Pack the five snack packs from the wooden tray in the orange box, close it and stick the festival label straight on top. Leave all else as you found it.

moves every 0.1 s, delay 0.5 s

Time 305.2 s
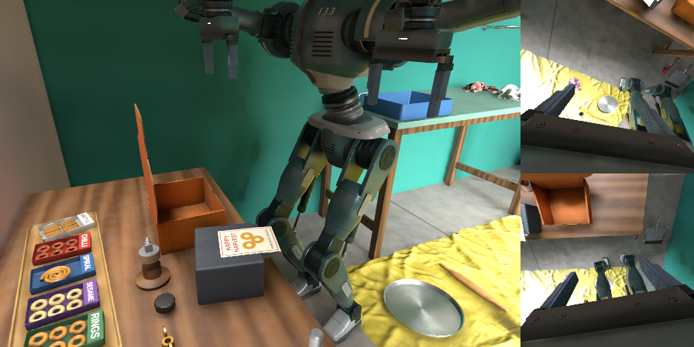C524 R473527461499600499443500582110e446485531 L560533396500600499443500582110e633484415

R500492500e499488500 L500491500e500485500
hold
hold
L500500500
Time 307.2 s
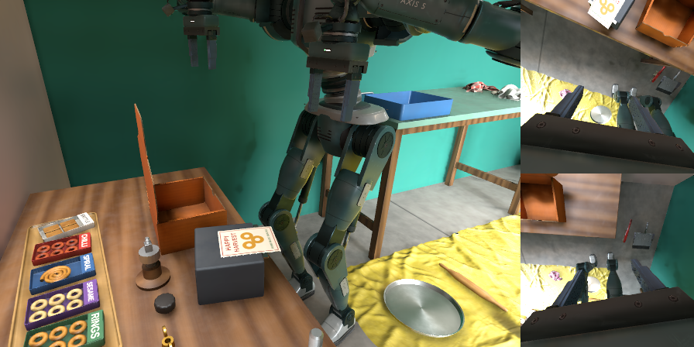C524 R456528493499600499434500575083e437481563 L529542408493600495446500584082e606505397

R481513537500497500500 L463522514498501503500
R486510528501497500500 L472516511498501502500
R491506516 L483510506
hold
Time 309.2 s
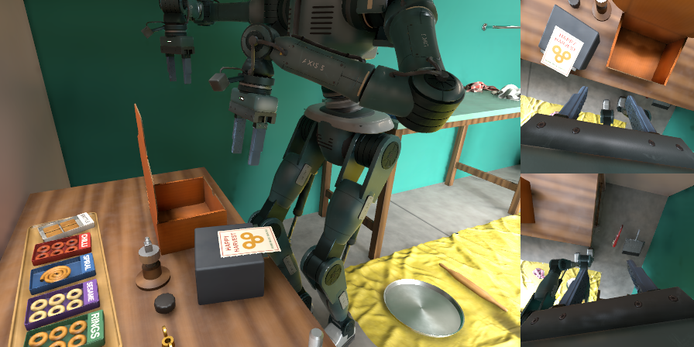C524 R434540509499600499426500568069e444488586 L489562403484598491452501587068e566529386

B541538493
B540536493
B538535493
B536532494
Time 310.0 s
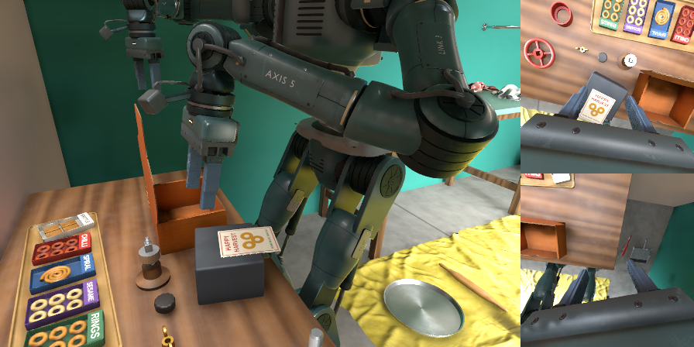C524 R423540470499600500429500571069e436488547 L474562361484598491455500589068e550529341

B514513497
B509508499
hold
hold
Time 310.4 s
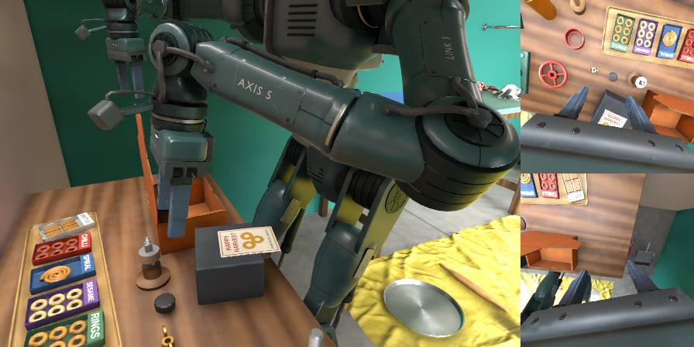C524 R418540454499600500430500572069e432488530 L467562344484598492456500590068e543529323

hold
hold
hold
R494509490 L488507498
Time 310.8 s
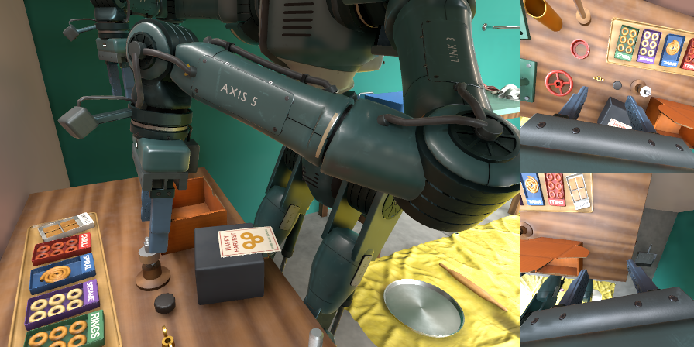C524 R416540448499600500431500572069e430488522 L464562338484598492457500590068e539529314

R488519480 L475513496
R482529470 L462521493
R479534464 L455524491
R478536462 L452526491
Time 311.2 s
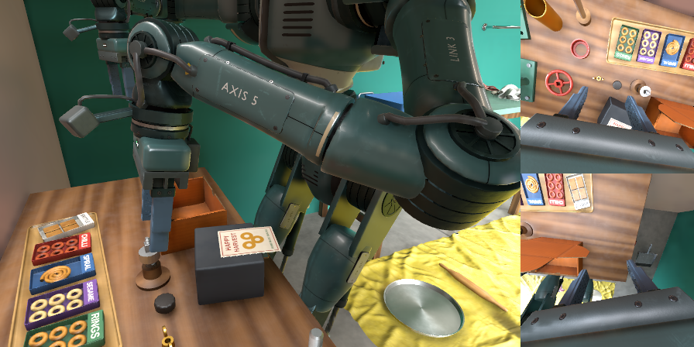C524 R416540448499600500431500572069e430488522 L464562338484598492457500590068e539529314

R477537461 L451526491
R477537461 L453529491499501500500
R477536461 L459531492
R476536461 L474529495
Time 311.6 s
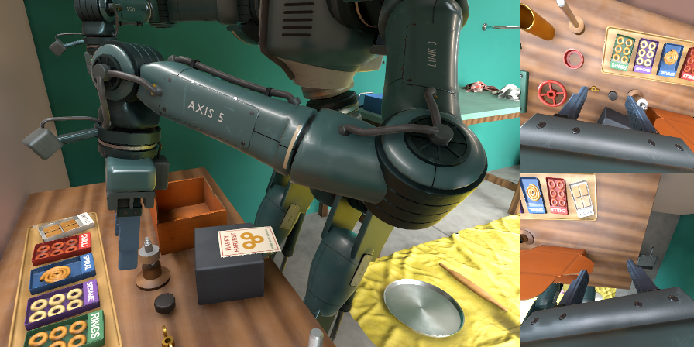C524 R410549439500600500431500572069e426490515 L453569336484598492457500590068e533531317

R477537461 L488523497
R479539463500501501500 L496515499
R481539467 L498508500500500501500
R487534479
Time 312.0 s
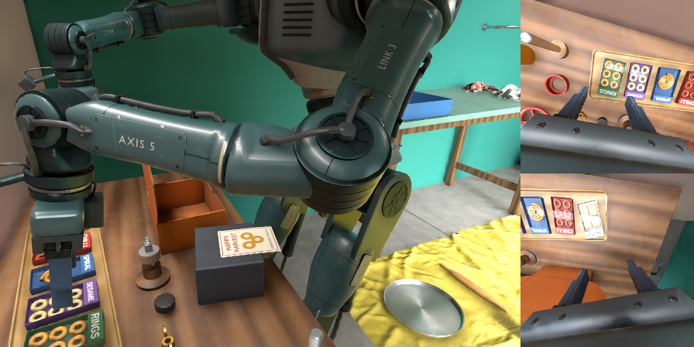C524 R401564422500600500431500572069e419497497 L433581332485599492457501590068e517532325

R493527491
R497516498
R499507499
hold
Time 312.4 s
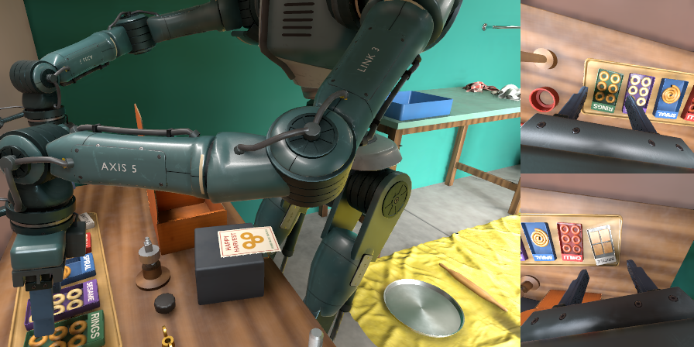C524 R392580406500600501431499573069e418505477 L428589331485598492458501591068e511533330

R500501500
hold
hold
L502511501
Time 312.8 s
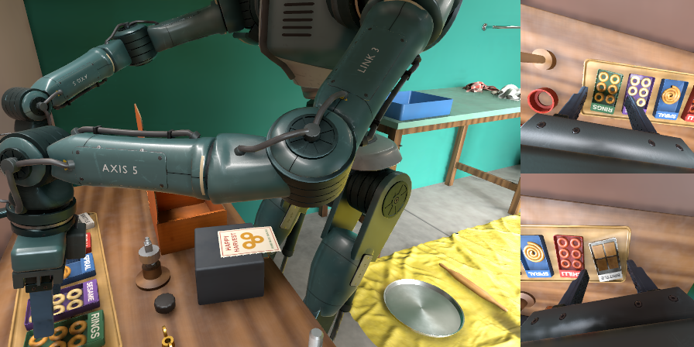C524 R389589402499600500431499573069e421512467 L428590331484598492457501591068e511533331

L503522502
L503526502
L502522501
L501519500
L501516501
L500509500
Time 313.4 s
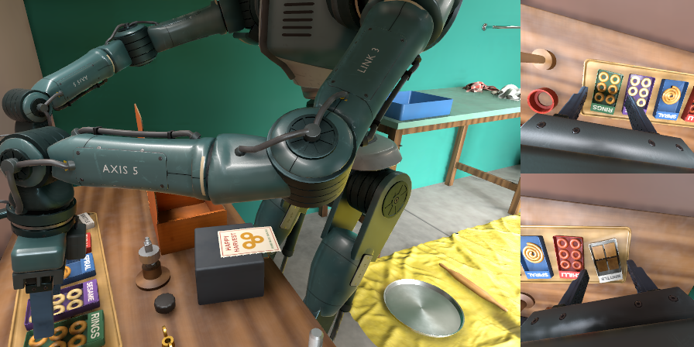C524 R389590402499600500431499573069e421512467 L428591331484598492457501590068e512534331

hold
hold
L500500500500500500497
L500500500
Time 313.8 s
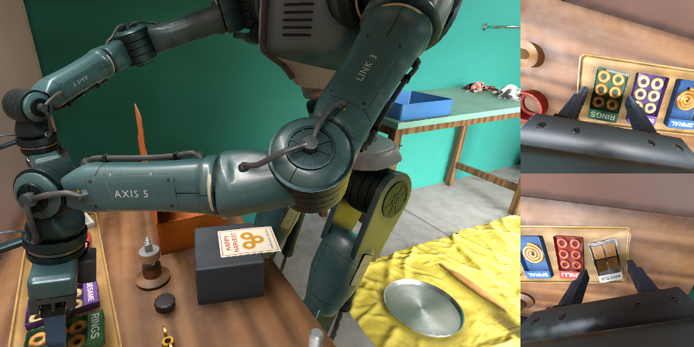C524 R389590402499600500431499573069e421512467 L429601332484598492457501590068e512537333

L500500500500500500497
hold
L500500500500500500497
L500500500
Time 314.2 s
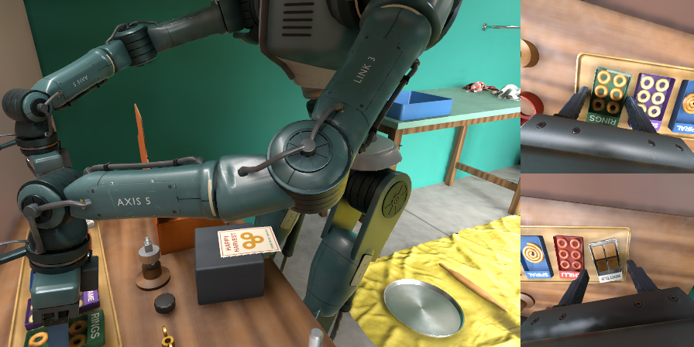C524 R389590402499600500431499573069e421512467 L429603332484598492457501590068e512538334

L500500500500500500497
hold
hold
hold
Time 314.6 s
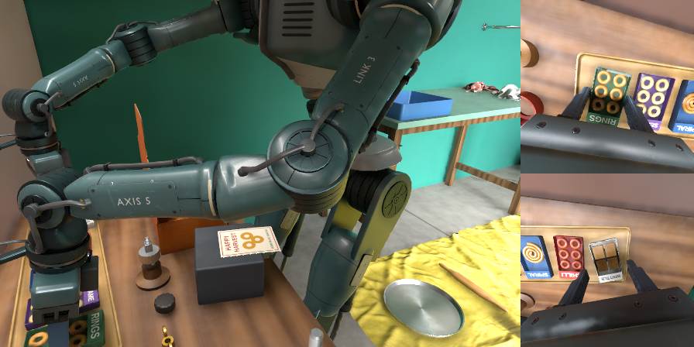C524 R389590402499600500431499573069e421512467 L429603332484598492457501590062e512538334

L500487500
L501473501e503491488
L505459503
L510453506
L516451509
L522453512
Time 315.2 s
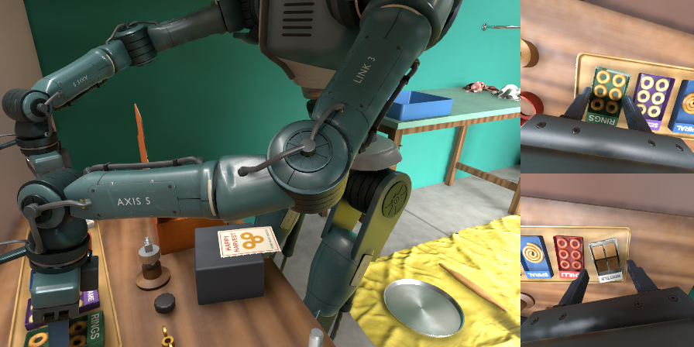C524 R389590402499600500431499573069e421512467 L429603332484598492457501590057e512538334

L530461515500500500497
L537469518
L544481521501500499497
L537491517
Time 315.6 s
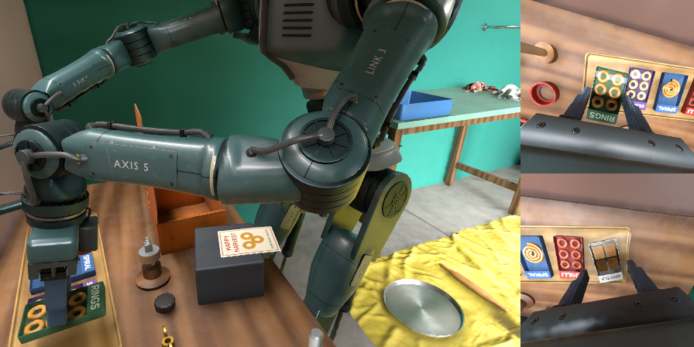C524 R389590402499600500431499573069e421512467 L432585334484598492458501591058e514534328

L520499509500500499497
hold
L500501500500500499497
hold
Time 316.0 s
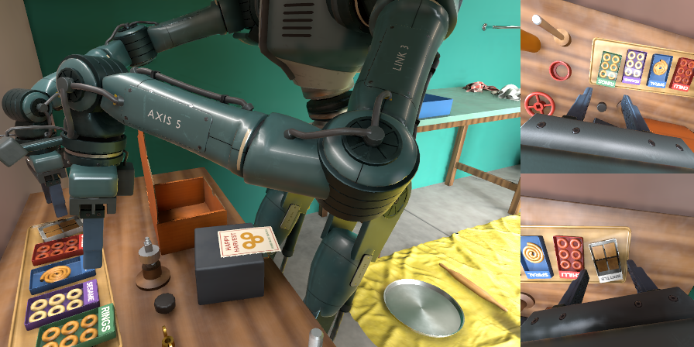C524 R389590402499600500431499573069e421512467 L445570340483598491458501591050e522532322

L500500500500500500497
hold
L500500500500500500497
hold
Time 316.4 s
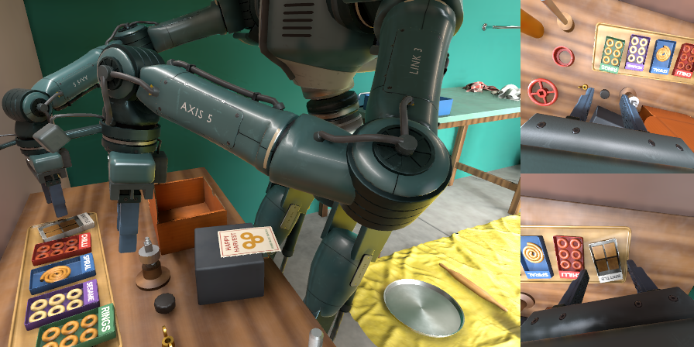C524 R389590402499600500431499573069e421512467 L452569344484598491458501591044e528533320

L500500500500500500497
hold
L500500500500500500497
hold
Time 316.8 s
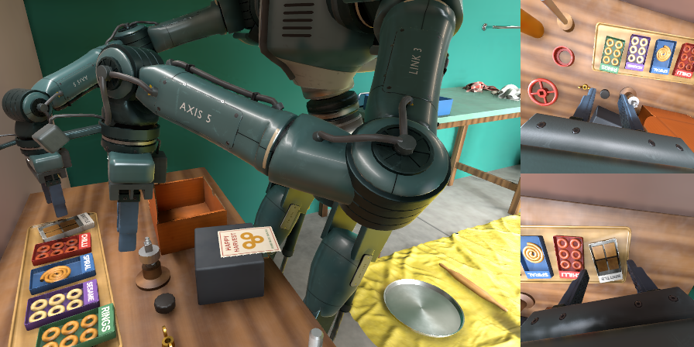C524 R389590402499600500431499573069e421512467 L452569344484598491458501591038e528533320

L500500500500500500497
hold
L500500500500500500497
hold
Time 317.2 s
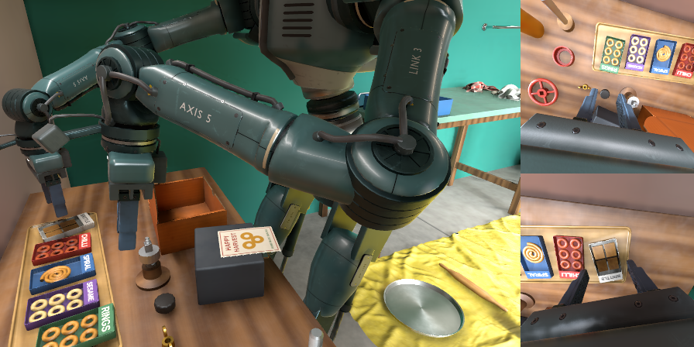C524 R389590402499600500431499573069e421512467 L452568344484598491458501591032e528533320

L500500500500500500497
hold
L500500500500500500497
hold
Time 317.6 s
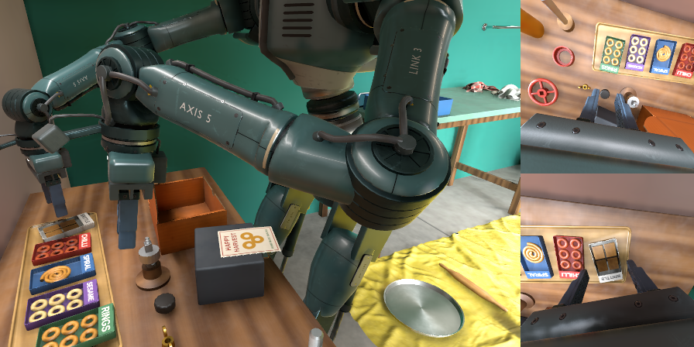C524 R389590402499600500431499573069e421512467 L452568344484598491458501591026e528533320

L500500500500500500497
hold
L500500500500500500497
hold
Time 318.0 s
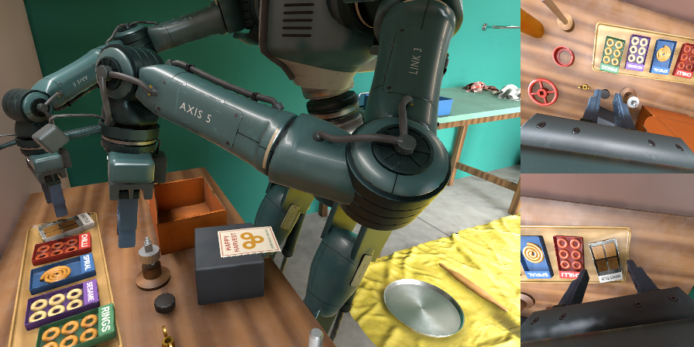C524 R389590402499600500431499573069e421512467 L452568344484598491458501591020e528533320

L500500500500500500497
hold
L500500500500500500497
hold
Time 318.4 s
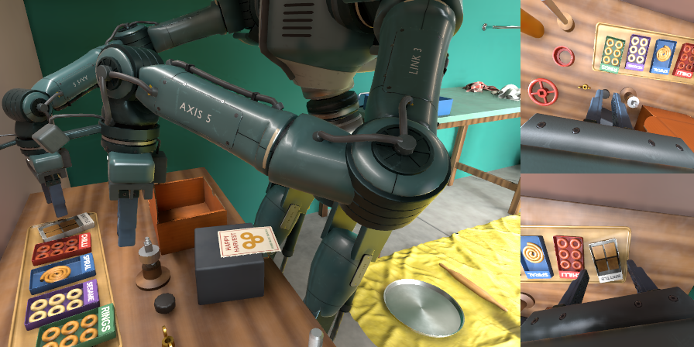C524 R389590402499600500431499573069e421512467 L452568344484598491458501591014e528533320

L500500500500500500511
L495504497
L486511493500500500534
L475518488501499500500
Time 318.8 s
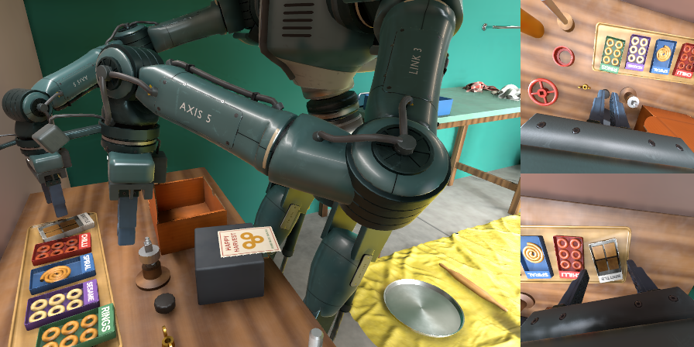C524 R389590402499600500431499573069e421512467 L452568344484598491458501591007e528533320

L466524484501498500540
L465529483
L468532485500499500525
L477530489
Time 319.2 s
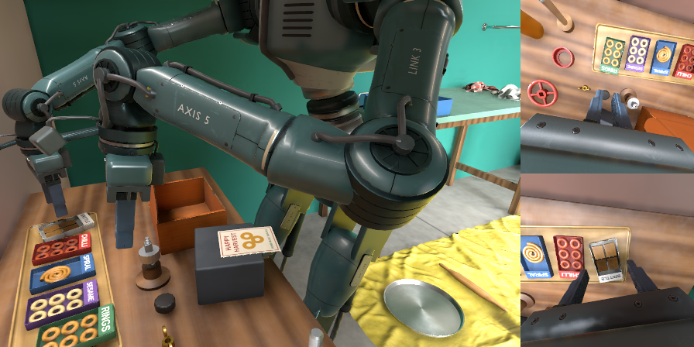C524 R389590402499600500431499573069e421512467 L451570343484598491458501591021e528533320

L488525494
L496517498
L499509499
hold
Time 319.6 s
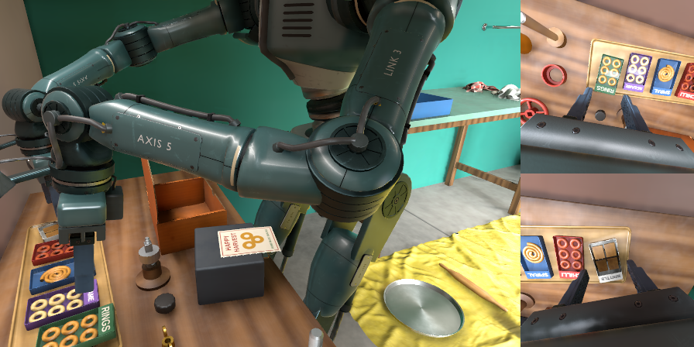C524 R389590402499600500431499573069e421512467 L438580336485599492456500590057e520534325

L500501500
hold
L500500500
hold
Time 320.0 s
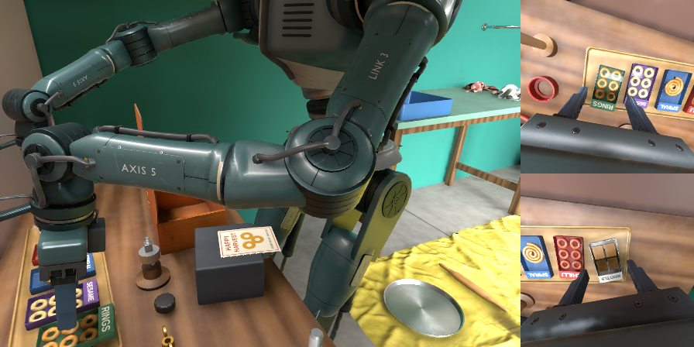C524 R389590402499600500431499573069e421512467 L433590334485599492456500590068e516536329

L499506500
L499516501500501500500
L500523501500502500500
L500522500
L500520500
L500517500
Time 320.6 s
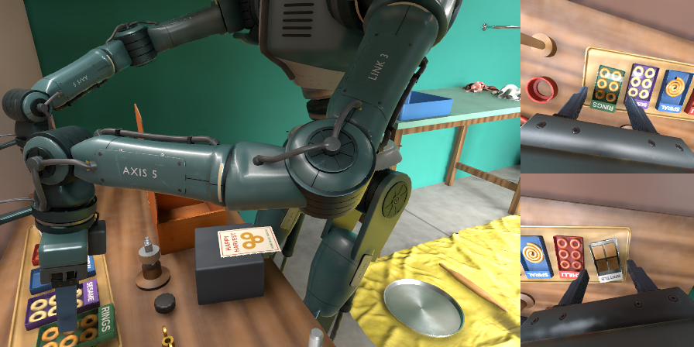C524 R389590402499600500431499573069e421512467 L433590334485599492456500590068e516536329

L500511500
L500505500
hold
L500500500500500500497
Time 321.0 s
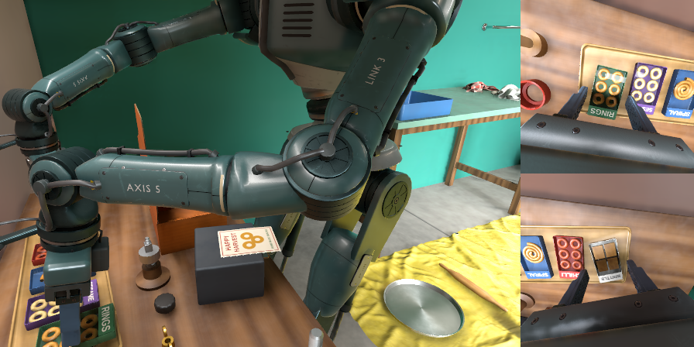C524 R389590402499600500431499573069e421512467 L433598334484598492457500590068e516538331

hold
L500500500500500500497
hold
L500500500500500500497
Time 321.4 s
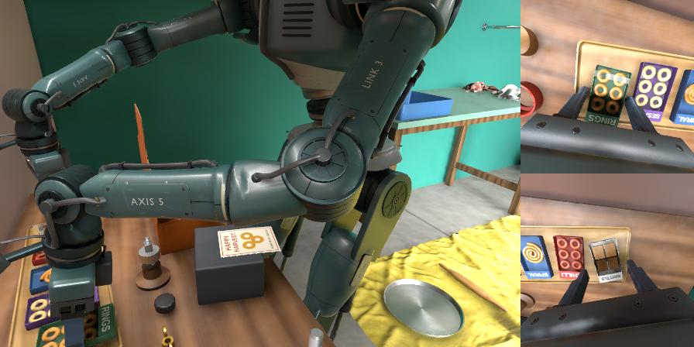C524 R389590402499600500431499573069e421512467 L433603334485598492457500590068e516539333

hold
L500500500500500500497
hold
L500500500500500500497
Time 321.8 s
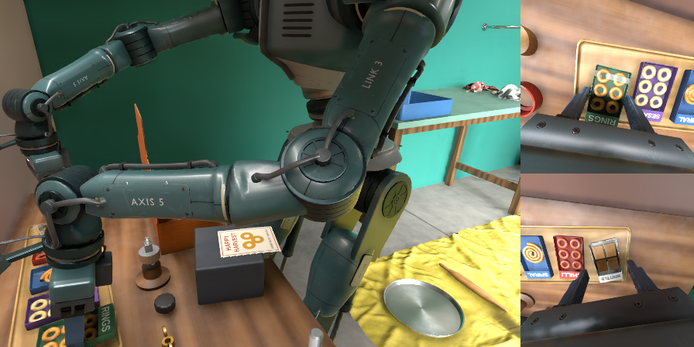C524 R389590402499600500431499573069e421512467 L433603334485598492457500590063e516539333

hold
hold
hold
L500485500
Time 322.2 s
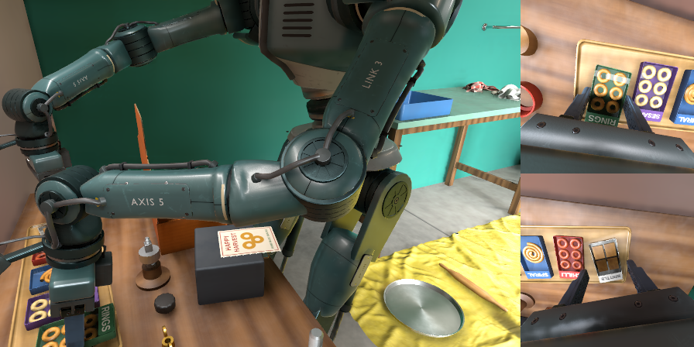C524 R389590402499600500431499573069e421512467 L433603334485598492457500590058e516539333

L501470501
L504455502e504487484
L509448504e505485482
L515446507
L522450512
L533461516
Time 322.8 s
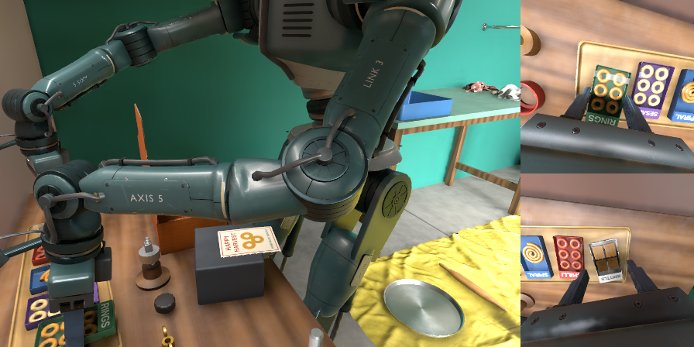C524 R389590402499600500431499573069e421512467 L433599334484598492457500590057e516539332

L543474520501501499500
L551488522
L553497524
L552501528
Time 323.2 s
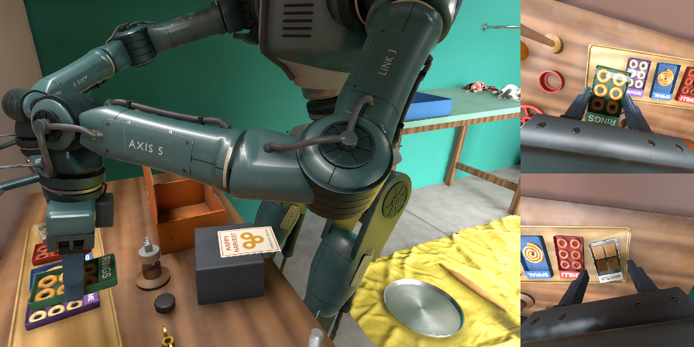C524 R389590402499600500431499573069e421512467 L438578337484598492457500590057e518534326

L548503533
L538506541e512504501
L525509548e494503504
L507510553500501500500e473503510
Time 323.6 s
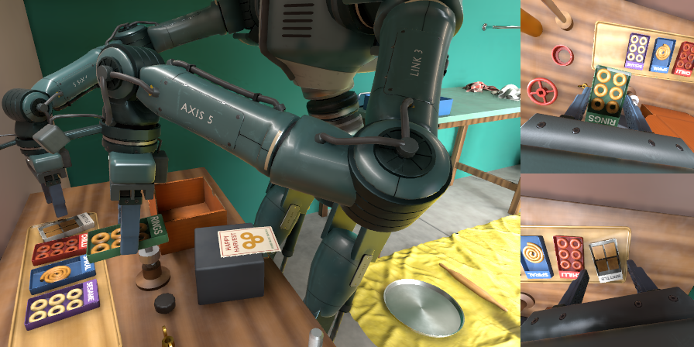C524 R389590402499600500431499573069e421512467 L456568345484598493458500591057e528534320

L493512554e459504517
L482513553e453505524
L477513551e456509532
L475512551e461511538
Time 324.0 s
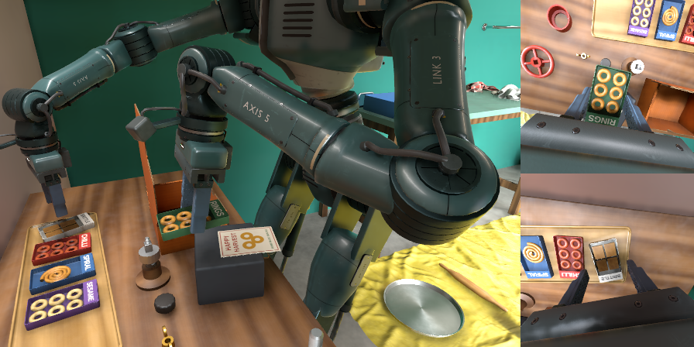C524 R389590402499600500431499573069e421512467 L473570360484598492458500591057e539537320

L476511548e467510539
L481509538
L487507526
L493504514
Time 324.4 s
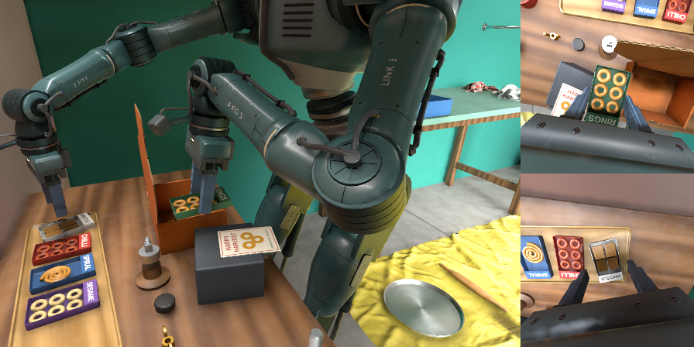C524 R389590402499600500431499573069e421512467 L470575382484598492459501591057e524539326

L497501507
hold
L500500500
hold
